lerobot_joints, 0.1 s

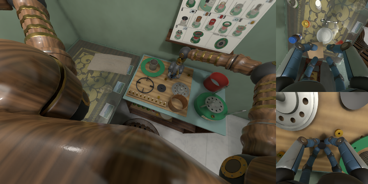R joints 26 84 -114 84 85 -65 7, 719 -93 791, 0 0 -100, 58 81 0, 28, tips 0 -24 180, 24 0 180, 0 24 180, -24 0 180. L joints 45 99 72 116 -106 -103 -12, -7 733 1210, 0 0 -100, 88 -47 0, 50, tips 0 35 179, 35 0 178, 0 -35 178, -34 0 178. Torso joints 337. Base. Camera 92 25 1559, 39 16 -91, 37 -93 0
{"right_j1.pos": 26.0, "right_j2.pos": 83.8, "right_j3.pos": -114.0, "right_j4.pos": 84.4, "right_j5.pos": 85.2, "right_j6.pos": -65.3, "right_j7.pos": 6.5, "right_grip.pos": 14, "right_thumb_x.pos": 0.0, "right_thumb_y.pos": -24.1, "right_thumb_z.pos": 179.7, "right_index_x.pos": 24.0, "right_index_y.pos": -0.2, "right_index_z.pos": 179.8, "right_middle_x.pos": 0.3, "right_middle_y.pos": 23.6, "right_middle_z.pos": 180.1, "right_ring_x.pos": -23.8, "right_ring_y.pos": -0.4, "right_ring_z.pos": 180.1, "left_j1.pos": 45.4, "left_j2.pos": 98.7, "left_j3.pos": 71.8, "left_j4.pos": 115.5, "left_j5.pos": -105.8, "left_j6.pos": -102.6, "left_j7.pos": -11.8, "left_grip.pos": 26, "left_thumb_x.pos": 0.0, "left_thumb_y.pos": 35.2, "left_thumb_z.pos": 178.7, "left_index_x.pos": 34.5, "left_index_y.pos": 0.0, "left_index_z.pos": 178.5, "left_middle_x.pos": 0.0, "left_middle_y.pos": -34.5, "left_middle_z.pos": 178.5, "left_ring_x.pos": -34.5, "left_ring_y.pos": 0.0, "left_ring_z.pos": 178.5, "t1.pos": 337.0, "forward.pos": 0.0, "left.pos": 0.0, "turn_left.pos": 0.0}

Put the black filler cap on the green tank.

{"right_j1.pos": 26.0, "right_j2.pos": 83.7, "right_j3.pos": -114.0, "right_j4.pos": 84.4, "right_j5.pos": 85.2, "right_j6.pos": -65.2, "right_j7.pos": 6.5, "right_grip.pos": 6, "right_thumb_x.pos": 0.0, "right_thumb_y.pos": -13.1, "right_thumb_z.pos": 172.7, "right_index_x.pos": 7.0, "right_index_y.pos": -0.2, "right_index_z.pos": 169.8, "right_middle_x.pos": 0.3, "right_middle_y.pos": 6.6, "right_middle_z.pos": 170.1, "right_ring_x.pos": -6.8, "right_ring_y.pos": -0.4, "right_ring_z.pos": 170.0, "left_j1.pos": 45.4, "left_j2.pos": 98.7, "left_j3.pos": 71.8, "left_j4.pos": 115.5, "left_j5.pos": -105.8, "left_j6.pos": -102.6, "left_j7.pos": -11.8, "left_grip.pos": 26, "left_thumb_x.pos": 0.0, "left_thumb_y.pos": 35.2, "left_thumb_z.pos": 178.7, "left_index_x.pos": 34.9, "left_index_y.pos": 0.0, "left_index_z.pos": 178.6, "left_middle_x.pos": 0.0, "left_middle_y.pos": -34.9, "left_middle_z.pos": 178.6, "left_ring_x.pos": -34.9, "left_ring_y.pos": 0.0, "left_ring_z.pos": 178.6, "t1.pos": 337.0, "forward.pos": 0.0, "left.pos": 0.0, "turn_left.pos": 0.0}
